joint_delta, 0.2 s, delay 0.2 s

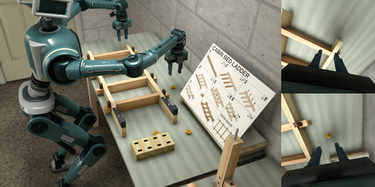R joints 94 26 -83 54 88 -99 -62, 607 -227 119, 0 0 -100, 100 0 0, 45. L joints 101 49 -90 101 98 -96 -22, 460 221 133, 0 0 -100, 97 25 0, 39. Torso joints 268. Base. Camera -19 -1388 964, 28 75 -60, 94 -35 0

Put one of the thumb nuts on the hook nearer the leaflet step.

R436486497495471562507500 L500500500500500500500500 B500500500
